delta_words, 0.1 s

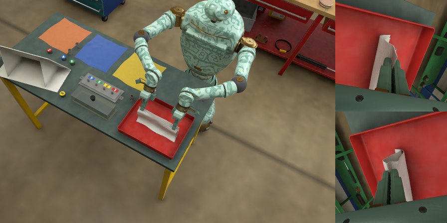R -24 1315 809, -24 85 -46, 41 52 75, 2. L 158 1329 701, -24 86 -46, -41 -52 -75, 3. Base. Camera 2271, 8 85 52, 100 -9 0

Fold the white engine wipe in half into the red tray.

R right 5 down 9 away 12 tipaway 0 close 2 L right 7 down 8 away 10 tipaway 0 open 2 B500500500
